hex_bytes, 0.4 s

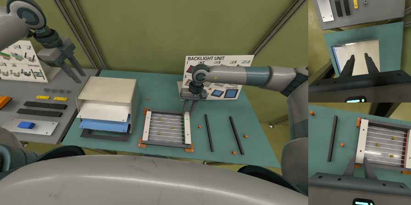R 203 570 286, -3 95 -30, -100 0 10, 30. L -375 371 389, 0 100 0, 9 0 100, 40. Base. Head 6 57. Camera 638, 0 84 54, 100 0 0

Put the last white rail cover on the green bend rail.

7E9808859800800800D46800800800800800800B08800800800800800
